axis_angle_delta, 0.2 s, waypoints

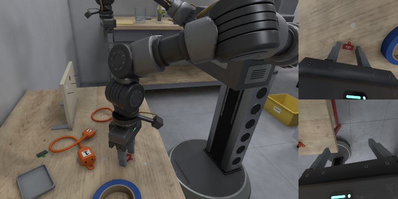R 518 -337 198, 0 0 -100, 0 -100 0, 110. L 581 262 12, -1 0 -100, 65 76 0, 44. Base. Camera 680 664 440, -32 -81 -49, -93 35 4

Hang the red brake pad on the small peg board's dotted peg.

right position: 0.0 0.0 0.0
left position: 0.0 0.0 -0.1; gripper: 3.8
base: 0.0 0.0 0.0
